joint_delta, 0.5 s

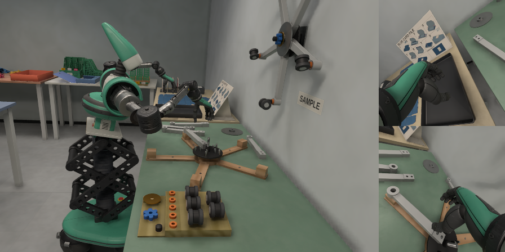R joints 63 77 -35 126 77 -73 28, 490 -251 182, 2 3 -100, 95 30 3, 68, tips 15 5 124, 21 88 126, 4 89 125, -12 89 122, -28 93 108. L joints 48 103 -24 116 94 -61 17, 482 399 207, 0 0 -100, -100 9 0, 44, tips 15 -17 125, 21 -77 126, 4 -76 125, -13 -77 122, -28 -79 109. Torso joints 172. Base. Camera -56 -1528 590, 33 89 -31, 94 -33 6

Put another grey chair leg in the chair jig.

R494333436518435531415469t500511500i500489500m500487500r500488500l500487502 L500500500500500500500501t500500500m500500500r500500500l500500500 B500500500
